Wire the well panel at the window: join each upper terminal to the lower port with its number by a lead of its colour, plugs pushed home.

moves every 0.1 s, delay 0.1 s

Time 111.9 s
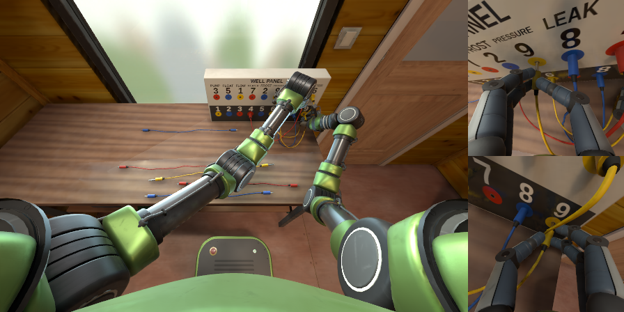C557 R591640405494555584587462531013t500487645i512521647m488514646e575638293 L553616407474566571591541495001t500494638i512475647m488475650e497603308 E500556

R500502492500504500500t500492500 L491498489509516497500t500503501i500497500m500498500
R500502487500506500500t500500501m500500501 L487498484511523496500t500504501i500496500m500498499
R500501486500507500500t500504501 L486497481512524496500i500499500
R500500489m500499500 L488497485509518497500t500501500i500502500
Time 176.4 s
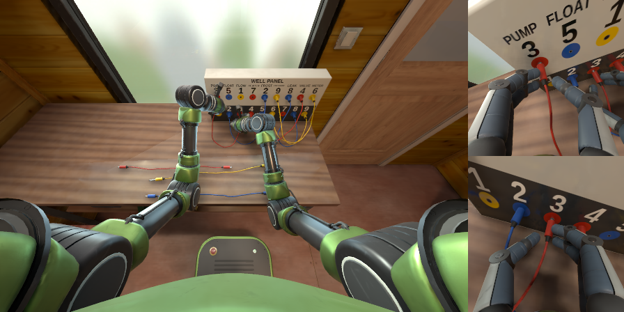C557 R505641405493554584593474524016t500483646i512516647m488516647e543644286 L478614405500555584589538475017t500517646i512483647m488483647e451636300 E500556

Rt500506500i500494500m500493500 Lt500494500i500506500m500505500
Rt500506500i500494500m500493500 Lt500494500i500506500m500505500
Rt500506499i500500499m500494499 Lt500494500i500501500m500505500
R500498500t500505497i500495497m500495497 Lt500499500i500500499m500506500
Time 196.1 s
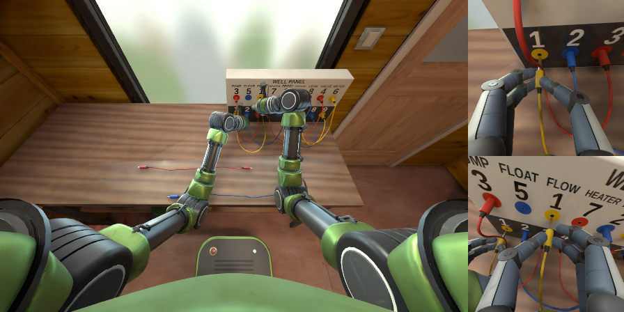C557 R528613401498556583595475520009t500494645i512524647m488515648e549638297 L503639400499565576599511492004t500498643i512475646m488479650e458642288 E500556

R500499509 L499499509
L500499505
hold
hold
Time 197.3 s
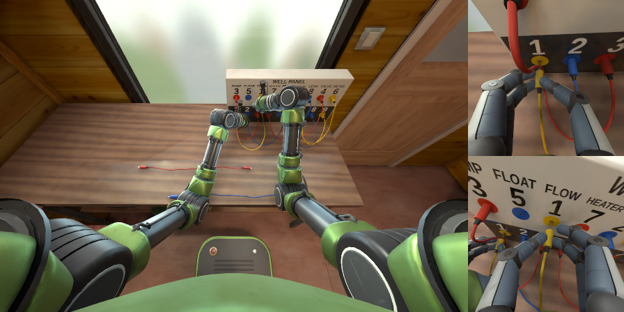C557 R528613404498556583595475520009t500494645i512524647m488515648e549637299 L503639403498565576599511493004t500498643i512475646m488479650e459641290 E500556

R499499505
L499500504
hold
hold
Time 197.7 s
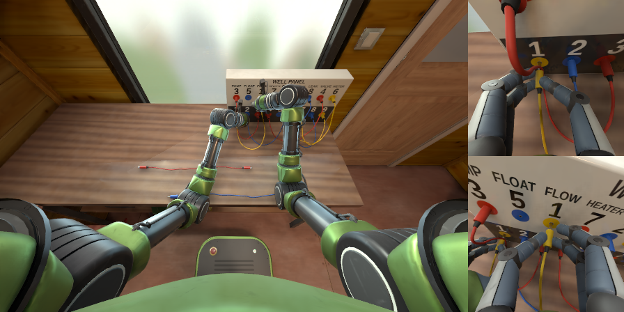C557 R528613406498556583595475520009t500494645i512524647m488514648e549636300 L503639405498565576599511493004t500498642i512475646m488479650e459640292 E500556

L499499502
hold
hold
hold
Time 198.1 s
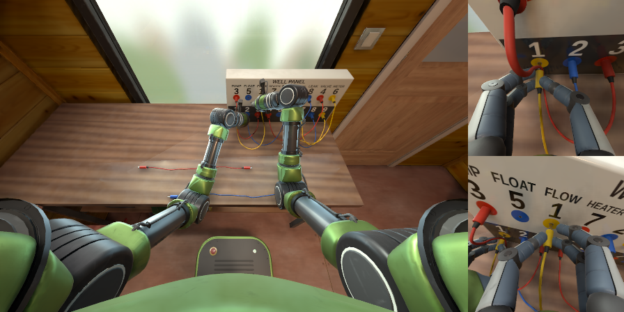C557 R528613406498556583595475520009t500494645i512524647m488515648e549636300 L503639405498565576599511493004t500498642i512475646m488479650e459640292 E500556

R500500501t500507497m500489496 Lt500493496m500517495
R500500500t500500499m500499500 L499499500501501500500t500499500m500501500
R500501496501498500500t500498500i500502500m500501500 L497501496504506500500t500502500i500498500m500499500
R501502491502497500500t500497500i500503500m500502500 L494502492508511500500t500503500i500497500m500498499
R502503486502496500500t500497500i500505500m500503499 L492504488512515500500t500504500i500495500m500498499
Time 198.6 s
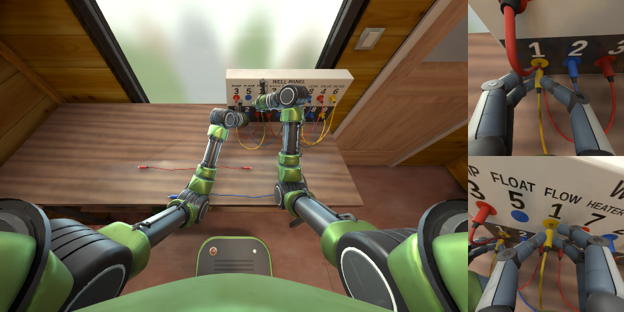C557 R528613406497556583595475520011t500492645i512525647m488516648e549636300 L503639405499564577599511491006t500499643i512475646m488476650e459640291 E500556

R502503484502496500500i500502500 L491504486513516500500t500504500m500497499
R502502487502497500500t500498500i500498500m500502500 L493503488510513500500i500500499m500499500
Ri500495500 Li500504500
Rt500494500i500494500m500500499 L498500497502503500500i500506500
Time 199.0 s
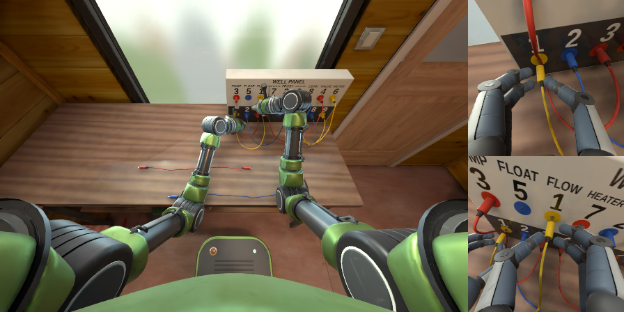C557 R529614402494554584594474524017t500489646i512528647m488519647e550639296 L501640401512554583596513477015t500505643i512471646m488474649e454645284 E500556

Rt500494500i500493500m500499499 Lt500499499i500507500
Ri500493500m500498499 Li500507500
Li500507500
Lt500498499
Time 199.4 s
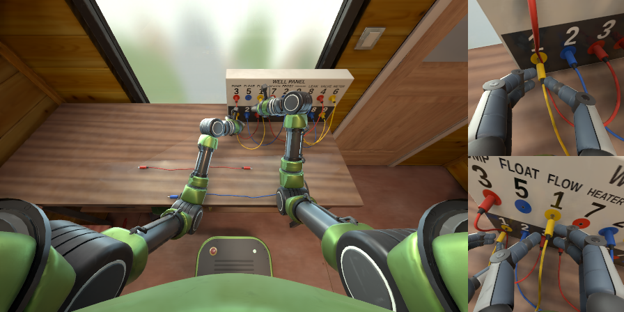C557 R529615401493554584594474524019t500483646i512520647m488518647e551639295 L501641401515553584596514475012t500505643i512479646m488475649e453645283 E500556

hold
R499499499
Lt500498499
hold
Lt500497499
hold
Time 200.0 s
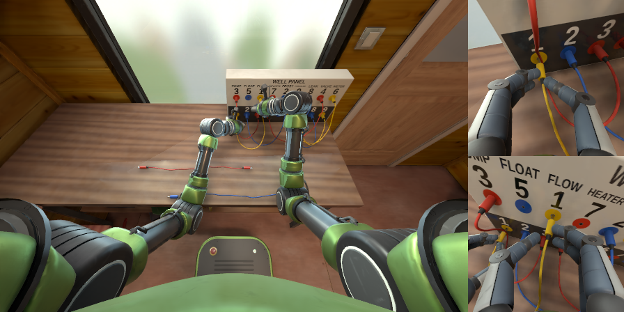C557 R529614401493554584594474524018t500482646i512517647m488518647e550639295 L501641401515553584596514475009t500505643i512483646m488475649e453645283 E500556

hold
hold
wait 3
Rt500505500i500495500m500495500 L498499500t500505502i500504500m500513497
R500498500 L497499501t500506503
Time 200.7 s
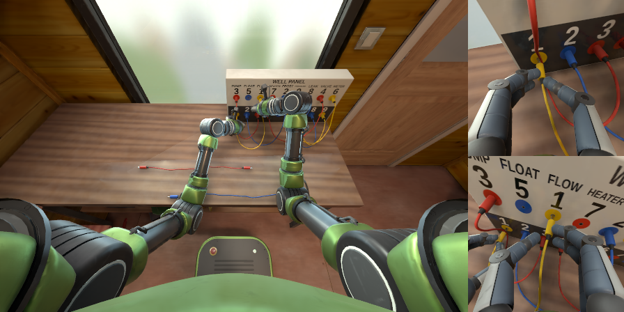C557 R529614401493554584594474524018t500482646i512517647m488518647e550639295 L501641401515553584596514475008t500504643i512483646m488475649e453645283 E500556

Rt500505500i500494500m500495500 Lm500511498
Rt500505500i500494500m500495500 L498499500i500504500m500507499
Rt500505500i500494500m500495500 Li500504500m500506499
Rt500505500i500499500m500495500 Li500504501m500506500
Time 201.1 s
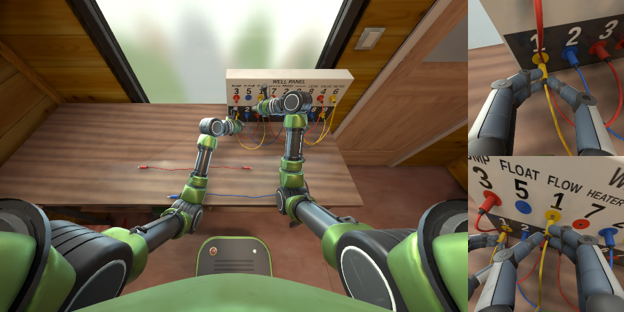C557 R529614401493554584594474524006t500488646i512511647m488512647e551639296 L500640401515553584596514475005t500510645i512487646m488488647e453645284 E500556

Rt500505500m500495500 L500499499i500504500m500505500
R499499500t500504498i500495498m500497499 L501499500i500499500m500505500
R499499501t500511494i500489496m500491496 L502498501t500491496i500506497m500505497
R498499503t500515492i500486494m500487494 L503497503t500482491i500512494m500510494
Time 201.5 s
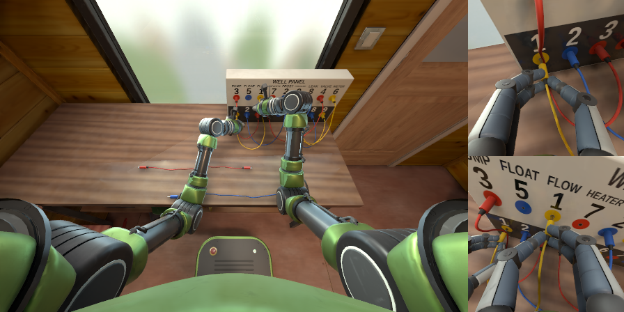C557 R529614401493554584594474524000t500492646i512509647m488509648e551639296 L500640401514553584596514475002t500511646i512490647m488493647e453645284 E500556

R498499509t500517492i500485494m500486494 L503498509t500481490i500514494m500512493
R499498516t500517491i500489495m500484493 L502499516t500483491m500512494
R499498520t500518490i500489495m500482492 L501500521t500482490i500516493m500514493
R499498522t500519489i500487494m500481491 L501499522t500480489i500517492m500516492
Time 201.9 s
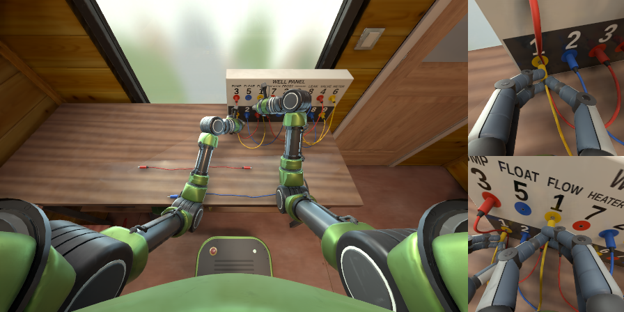C557 R529614403494554584594474524000t500495644i512501644m488509647e550638298 L501640403514553584596514475000t500508644i512490646m488493646e454644286 E500556

R499499519 L501500521t500479488i500518492
R499499513501499500500
R500498513
R500498512 L502500513
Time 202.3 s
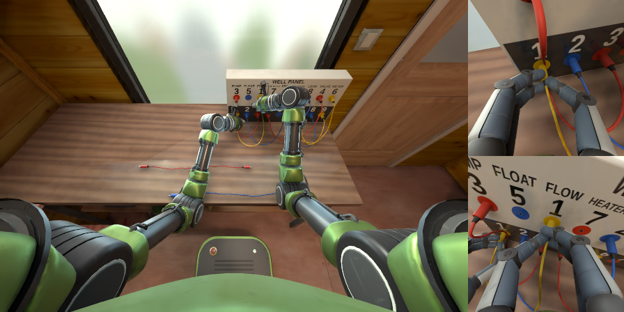C556 R529614408494555583594474524000t500495644i512500644m488508646e550636302 L501640408514554583596514475000t500508644i512491646m488494645e454643291 E500556

R500498507 L502500508
R500498502 L503500503
R500498499 L502500500
R500498497 L502500499
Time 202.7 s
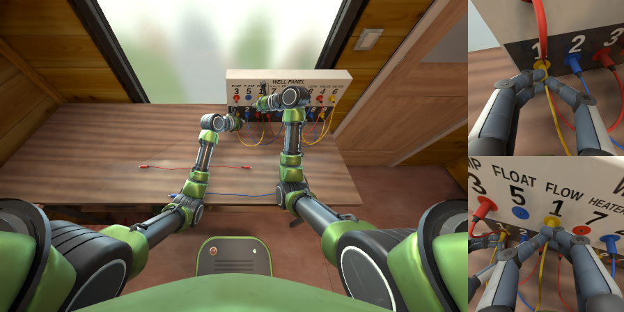C556 R529614407494555583594474524000t500495644i512500644m488508646e551637301 L501640407514553583596514476000t500508644i512491646m488494646e454643289 E500556

L502500499
hold
hold
R500498499
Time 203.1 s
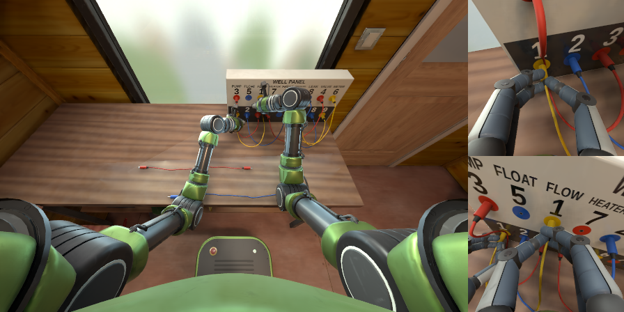C557 R529614405494555583594474524000t500496644i512500644m488508647e551637299 L501640405514553584596514476000t500507644i512490646m488493646e454644287 E500556

L502499501
hold
hold
R500499500 L502499501
R500499502 L502499503
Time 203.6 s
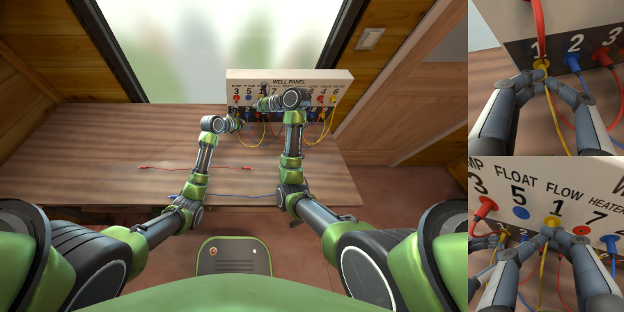C557 R529614405493554584593474524000t500496644i512500644m488509647e551637298 L501640404514553584596514476000t500507644i512490646m488493646e454644286 E500556

L502499511
L502499519
L502499520
hold
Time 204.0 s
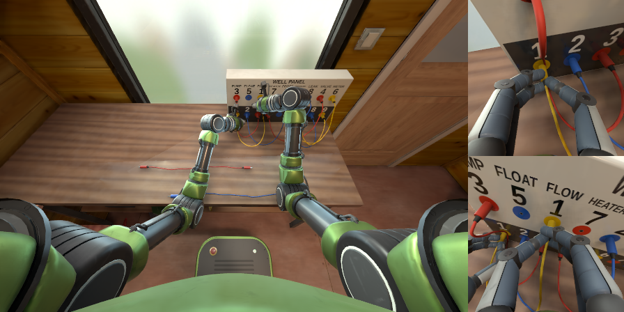C557 R529614406493554584593474524000t500496644i512500644m488509647e551637300 L501640406514554583596514476000t500507644i512490646m488494645e454643289 E500556

hold
L502500516
L502500509
L502500503
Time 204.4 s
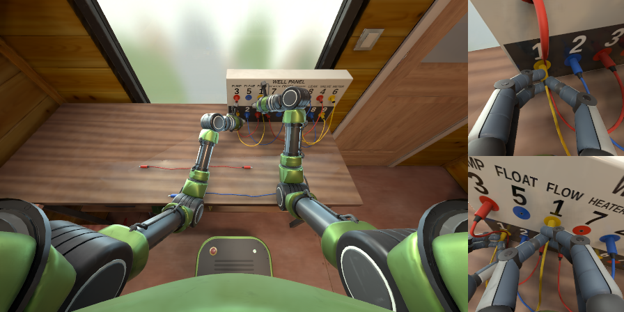C556 R529614407493554584593474524000t500496644i512500644m488509647e551637300 L501640407513554583596514476000t500508644i512491645m488494645e455643290 E500556

L503500499
L503499497
R500499502
hold
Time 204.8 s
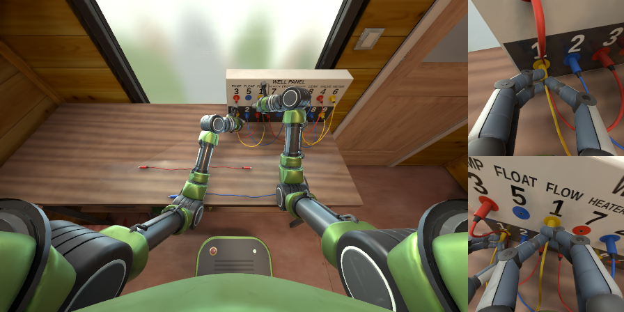C557 R529614405493555584594474524000t500496644i512500644m488508647e551637299 L501640405513553584596514476000t500507643i512490646m488493646e454644288 E500556

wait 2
L502499501
L502499504
L502499511
L502499519
L501499520
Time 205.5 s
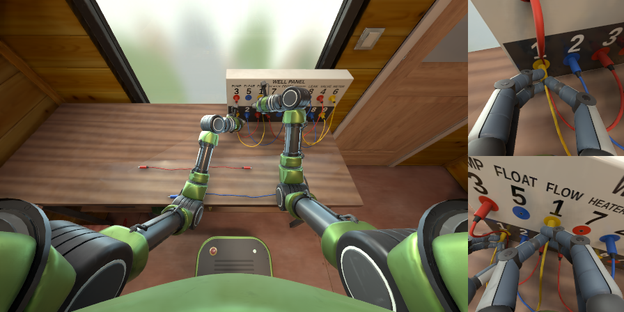C557 R529614405494555584594474524000t500496644i512500644m488509647e551637299 L501640405514553584596514476000t500507643i512490646m488493646e454644288 E500556

hold
hold
L502499516
L502499510
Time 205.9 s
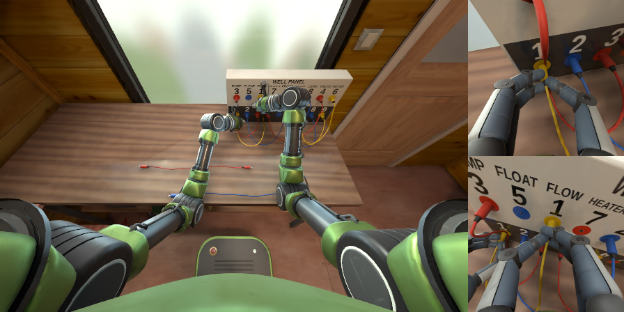C556 R529614407493554584594474524000t500496644i512500644m488509647e551637301 L501640407513554583596514476000t500508644i512490646m488494645e454643290 E500556

L502499503
L502499499
L502499498
L502499498
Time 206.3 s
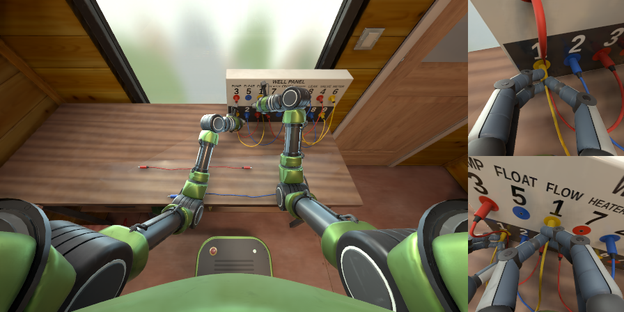C557 R529614406493555584594474524000t500496644i512500644m488508647e551637299 L500640406513553584596514476000t500507643i512490646m488494646e454643288 E500556

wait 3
L502499501
L502499503
L502499511
L502499518
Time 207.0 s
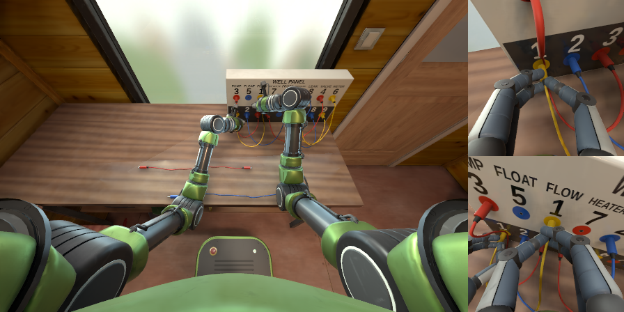C557 R529614405494555584594474524000t500496644i512500644m488508647e550637299 L501640405514553584596514476000t500506643i512489647m488493646e454644287 E500556

L501499519
hold
hold
hold
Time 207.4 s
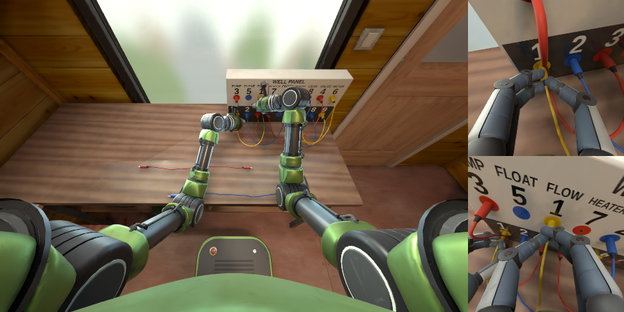C557 R529614406494554584594474524000t500496644i512500644m488509647e551637300 L501640407514554583596514476000t500507643i512490646m488494645e454643290 E500556

L502498508
L502498501
L502498498
L502498496
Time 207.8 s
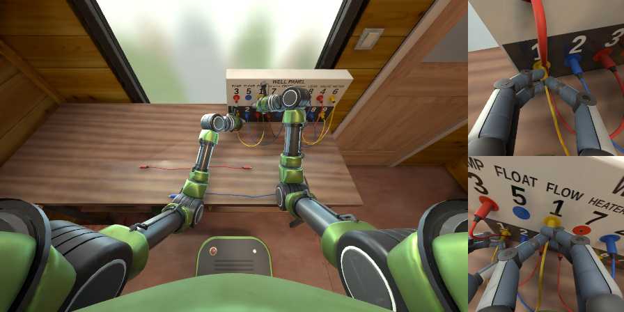C557 R529614406493555584594474524000t500496644i512500644m488508647e551637300 L501640406513553583596514476000t500507643i512489646m488494646e454643289 E500556

L501498496
hold
hold
L501499497
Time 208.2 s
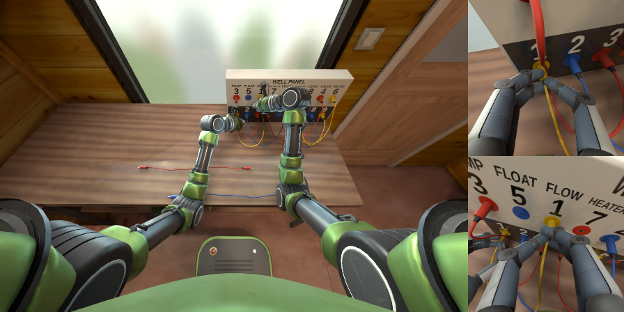C557 R528614405494555583594474524000t500496644i512500644m488508647e550637299 L501640405514553584596514476000t500506643i512489647m488493646e454644287 E500556

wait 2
Rt500516491i500491495m500484492 Lt500484492i500517492m500514493
Rt500503497i500503499m500496496 Lt500497498i500506496m500503497
Rt500487501i500517502m500509499 L501499497t500512502i500494499m500490500
Rt500481502i500521502m500514500 Lt500517502i500489500m500486500
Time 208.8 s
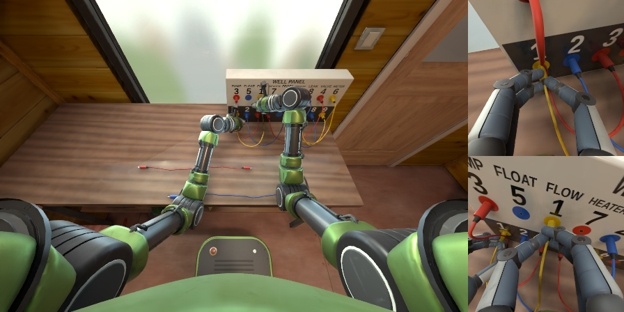C557 R528614405494555584594474524000t500495644i512501644m488509646e550637299 L501640405514552584596514475000t500506643i512489647m488492646e454644287 E500556

Rt500480502i500521503m500515501 Lt500518502i500487501m500485501
Rt500490501i500517503m500513502 Lt500509501i500493501m500492501
Rt500497501i500506501m500504501 Lm500497500
Rt500501500i500501500
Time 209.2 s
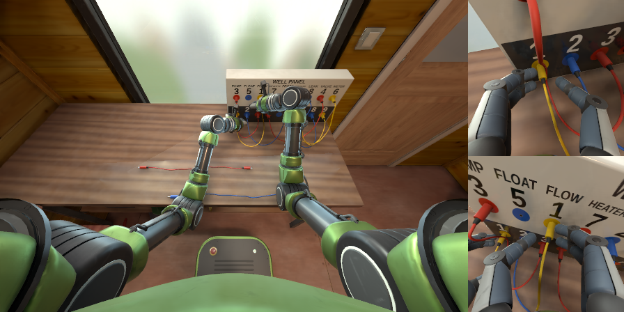C557 R528614406493554584593474524031t500476645i512523647m488524647e550637299 L501640405514553584596514475029t500524645i512478647m488478647e454644287 E500556

R500499497i500498500m500498500 L500499498t500499500
R500499495 L500499495
R500497494i500499500 L499494489
R501493496499500500500 L498486481
R499488495497501499500 L496475468
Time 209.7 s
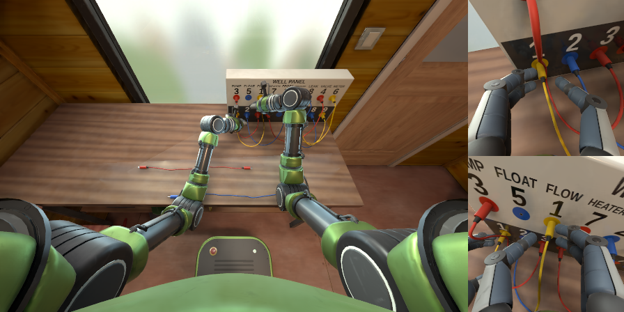C557 R529614405493554584593474524029t500477645i512522647m488523647e550637298 L501640404515553584596514475029t500523646i512477647m488478646e454644286 E500556

R497483492495504498500 L495463455501499501500
R492483481494508497500 L492455443501498501500
R487486467494514497500 L490451435502495501500
R484493450494521497500 L486455432501492502500
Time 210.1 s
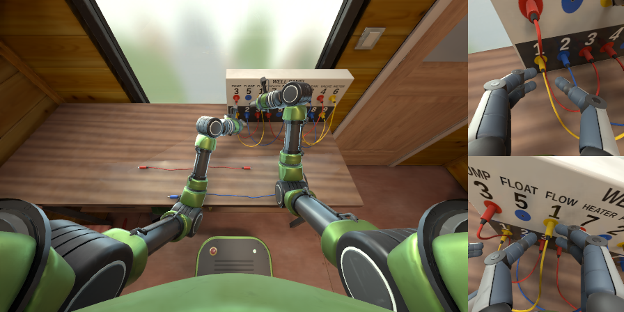C557 R528610402497558582594474522029t500477645i512522647m488523647e549635301 L500630391514552584596514475029t500523646i512477647m488477646e453647280 E500556

R485501435494527498500 L481462434500488502500
R491509424494532499500 L476474440498485502500
R498516420494535500500 L471488448496482502500
R506522420494536501500 L467502456494479503500
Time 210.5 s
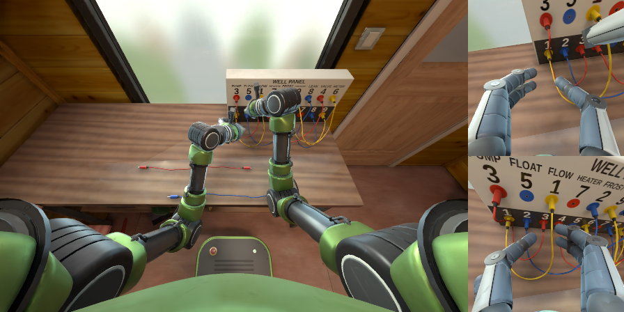C557 R524609385519563575596472499029t500477645i512522647m488523647e541640294 L494617371504552585598516486029t500523646i512477647m488477646e453650272 E500556

R513527421495536502500 L463512463492476503500
R520530423495536502500 L459520466490474504500
R525533426495536501500 L455526468489471504500
R530534430495536499500 L452530467488469505500
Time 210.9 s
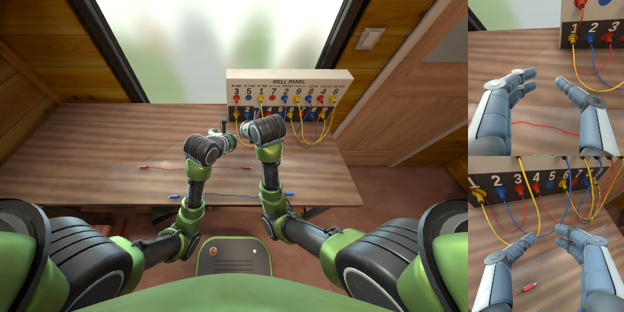C557 R527617359545567559589472464028t500477645i512522647m488522647e537647277 L482620358482558579598519508028t500523646i512477647m488477646e451652265 E500556

R533535434495535497500 L449532466488466505500
R534535439496533495500 L449532464488464506500
R534534445496531493500 L450530462489463507500
R532531451497529492500 L452527460491463507500
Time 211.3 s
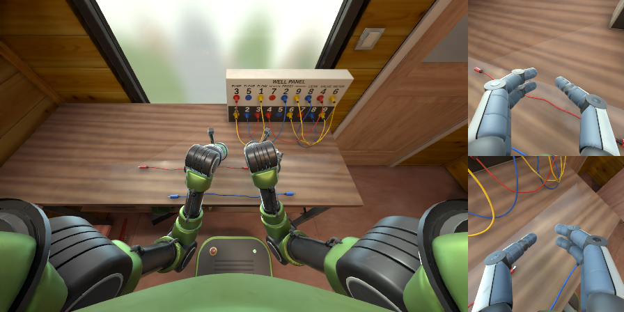C557 R538628337564569534569469435028t500477645i512522647m488522647e542652261 L466630347454566559588527539028t500523646i512477647m488477646e448653258 E500556

R530528457497527491500 L455525458493462508500
R527525462498524490500 L459522455495462508500
R524522465499522490500 L462519451497461509500
R520520468501518491500 L466516445501462509500
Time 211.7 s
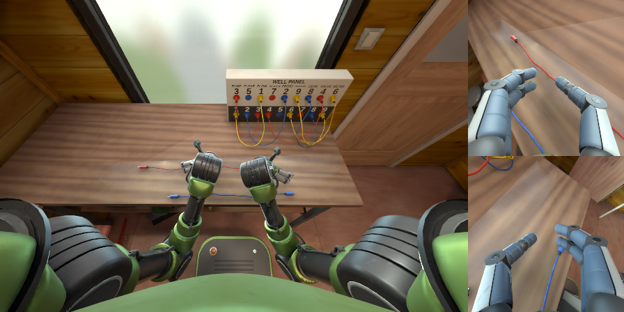C557 R548638322577563510543461418028t500477645i512522647m488522647e549654250 L450639334430565529563538568028t500523646i512477647m488477646e445654252 E500556

R515517470503514493500 L471514439504464509500
R509516475504510494500 L477515441506471509500
R505517481504506496500 L484516450506480507500
R501515488 L491515465504489505500
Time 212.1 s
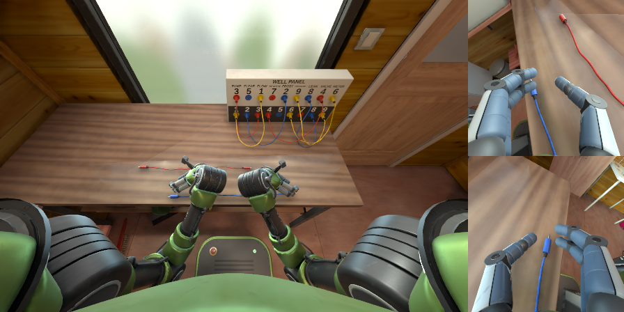C557 R553644312583556498524460412028t500477645i512522647m488522647e555654241 L440644315418558500528540587028t500523646i512477647m488477646e439654243 E500556

R500510493 L496510480
hold
L499501497
hold
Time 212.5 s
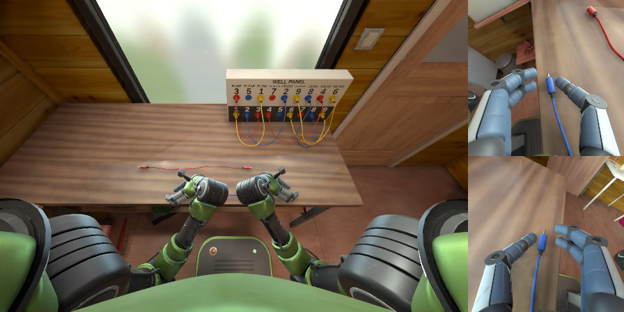C557 R554648309584554497521462410028t500477645i512522647m488522647e558654238 L437648307416554494518538591028t500523646i512477647m488477646e434653236 E500556

hold
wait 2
R499505500t500502499i500497499m500498499 L502506501t500499500i500502500
R498510501501501500500t500511496i500490497m500490497 L502512503501499500500t500492498i500507498m500506499
R498515500t500503499i500497499m500497499 L502516503t500497500i500504500m500503500
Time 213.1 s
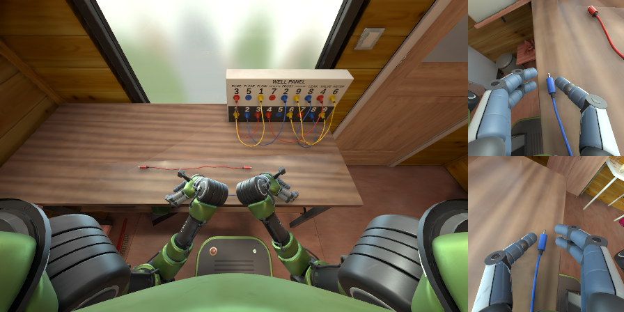C557 R554648309584554497521462410028t500477645i512522647m488522647e558654238 L437648306416554493518538591028t500523645i512478647m488477646e433653236 E500556

R499515500t500511496i500491497m500491497 L501515502t500494498i500506499m500505499
Rt500498503i500502502m500501502 L500511500t500486494i500512496m500511496
R500506499t500503500i500497500m500497500 Lt500498500i500502500m500502500
Rt500495503i500504502m500504502 Lt500506503i500496502m500497502
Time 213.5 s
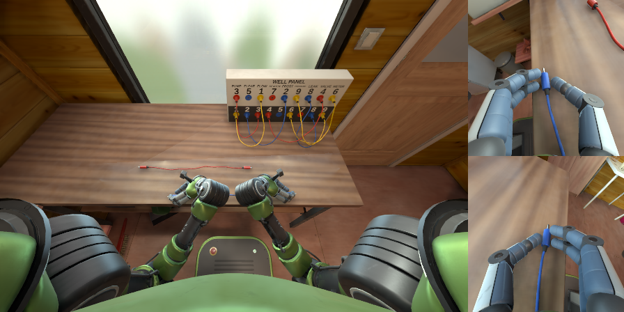C557 R553653310584554496520462410011t500486643i512514645m488515645e559654236 L438653307416554493517538591011t500513643i512486645m488484645e433653235 E500556

Rt500494503 Lt500510504i500493502
Rt500492503m500503501 Lt500512504
Rt500491503 Lt500513504i500498500
Rt500491503 Lt500503503i500493500m500508500
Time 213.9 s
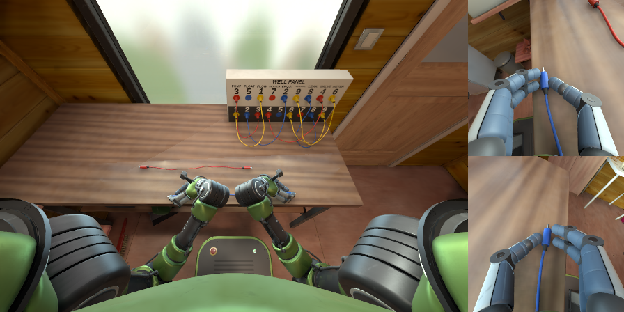C557 R553653310584554497520463409015t500486644i512518646m488518646e560654237 L438653307416554493517538591013t500512643i512483646m488482647e432653235 E500556

Rt500490503 Lt500493501m500516496
Rt500489503 Lt500482497
Rt500488503 Lt500481495m500517493
Rt500487503 Lt500479492m500521491
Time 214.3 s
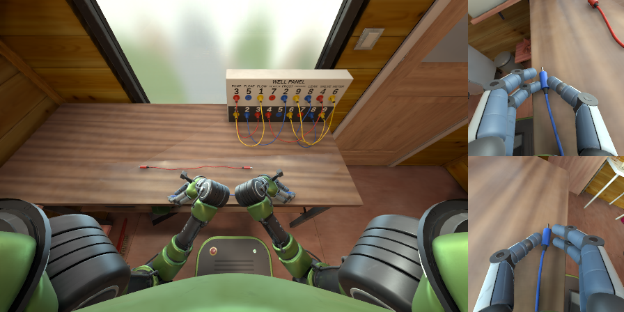C557 R553653310584554497520463409016t500485644i512518647m488518646e560654236 L438653307416554493517538591010t500509645i512477646m488486647e432653235 E500556

Rt500486504 Lt500482492
R501502500499500501500t500486504 Lt500484493m500524490
Rt500485504
Rt500485504
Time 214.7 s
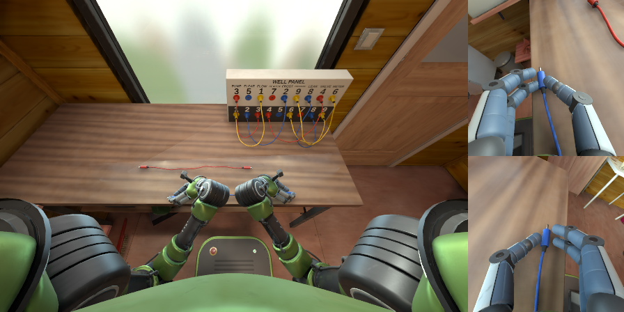C557 R553652310584554497520463409016t500484644i512518647m488518646e560654237 L438653308416554493517538591007t500504645i512476646m488483648e433653235 E500556

Rt500484504
Rt500483504 Lm500525489
hold
Rt500482504
hold
Rt500482504
Rt500503500i500507500m500484496
Rt500520495
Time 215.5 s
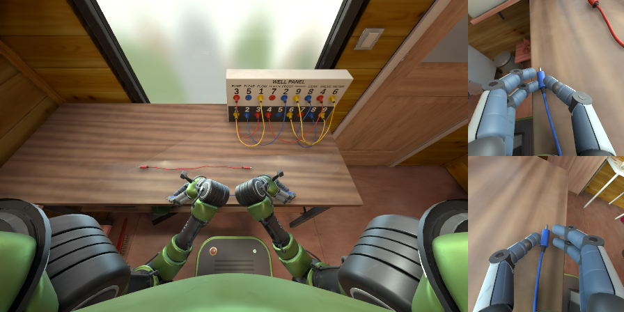C557 R553652309584554496520463409018t500483645i512518647m488518646e560654237 L438653308416554493517538591007t500504645i512476646m488483648e433653235 E500556

Rt500519495i500505500
Rm500487496
Rt500512496m500480493 L500501499500500500500
R500501499t500512496m500478492
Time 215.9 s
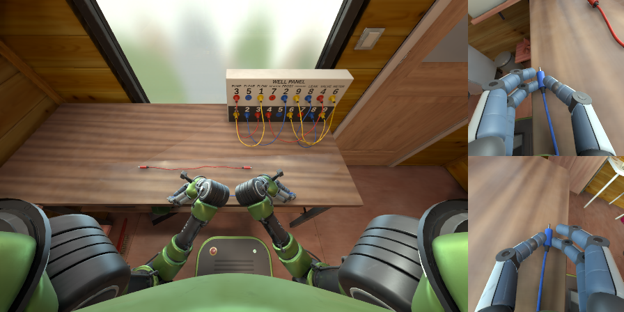C557 R553653310584555496521462410009t500493644i512524647m488514647e559654236 L438653307416554493517538591007t500504645i512476646m488483648e432653235 E500556

hold
hold
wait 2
R501496499 L500496500
R501491500500498500500 L500490501500501500500
